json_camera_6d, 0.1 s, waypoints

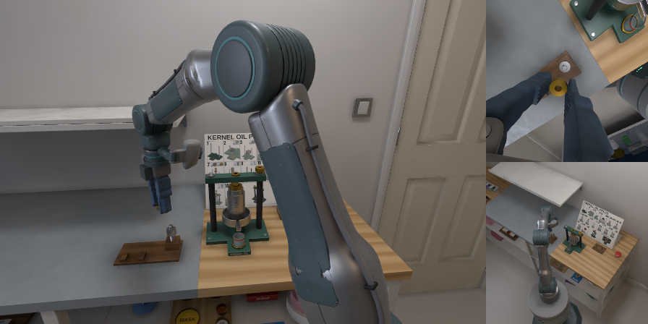R -219 127 705, 1 94 35, 67 26 -70, 28. Base. Camera 515, -1 -94 -35
{"arm": {"position": [-0.219, 0.127, 0.705], "rotation": [0.747, -0.237, 0.621, 0.665, 0.259, -0.701], "gripper": 0.028}, "base": [0.000, 0.000, 0.000]}

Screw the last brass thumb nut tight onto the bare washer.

{"arm": {"position": [-0.185, 0.092, 0.701], "rotation": [0.529, -0.299, 0.794, 0.849, 0.180, -0.497], "gripper": 0.018}, "base": [0.000, 0.001, 0.000]}
